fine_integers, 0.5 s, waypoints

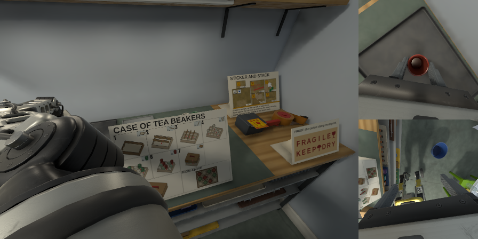R 358 -185 403, 0 0 -100, 0 -100 0, 110. L -72 851 69, -12 39 -91, 96 29 0, 51. Base. Head 52 36. Camera 94 69 526, 49 63 -59, 79 -61 0
35782,-18542,40258,31414,6,1,11000,-7241,85105,6885,-16538,-22381,-3533,5092,0,0,0,9090,6356

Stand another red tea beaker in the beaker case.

35803,-18552,40275,31414,5,1,11000,-6702,85246,13610,-16530,-22388,-3527,4599,-6,4,0,9087,6356
